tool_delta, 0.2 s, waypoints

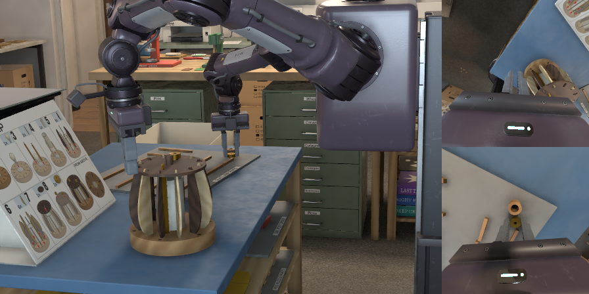R 12 547 2166, 1 100 0, 100 -1 8, 24. L -179 354 1318, 3 100 5, -33 -4 94, 8. Base. Camera 574, -1 24 97, 100 4 0

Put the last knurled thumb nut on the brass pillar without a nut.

R500499493500500500493 L503497503497500500501 B500500500
